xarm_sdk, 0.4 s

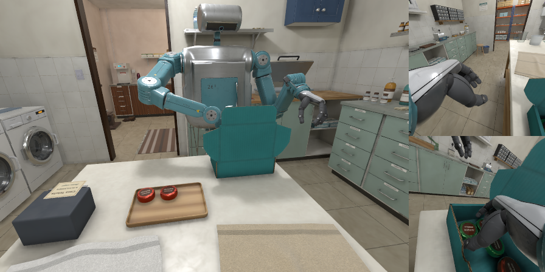R 464 59 49, -12 36 -92, 70 69 17, 47, tips 14 2 124, 15 85 126, 6 43 74. L 479 279 174, 44 -43 -79, -77 -64 -8, 32, tips 15 -23 125, 21 -70 125, 4 -70 125. Base. Camera 1116 -210 384, -93 11 -35, 13 99 -2
right.set_servo_cartesian([464.2, 58.8, 49.1, 169.4, -19.8, 138.1])
right.set_gripper_position(414)
right.move_thumb(14.4, 2.5, 124.4)
right.move_index(14.8, 85.1, 125.6)
right.move_middle(6.2, 43.5, 73.6)
left.set_servo_cartesian([479.2, 279.5, 174.4, -173.9, -37.8, -53.9])
left.set_gripper_position(281)
left.move_thumb(15.2, -23.5, 124.5)
left.move_index(21.1, -70.3, 125.5)
left.move_middle(4.1, -70.0, 125.3)
base.move(0.0, 0.0, 0.0)

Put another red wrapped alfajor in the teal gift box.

right.set_servo_cartesian([470.1, -1.6, 96.8, 169.4, -19.6, 126.9])
right.set_gripper_position(374)
right.move_thumb(14.4, 7.5, 124.4)
right.move_index(14.7, 85.0, 125.6)
right.move_middle(6.3, 43.5, 73.7)
left.set_servo_cartesian([479.0, 279.7, 174.5, -173.9, -37.8, -53.9])
left.set_gripper_position(279)
left.move_index(21.1, -69.6, 125.7)
left.move_middle(4.1, -70.0, 125.4)
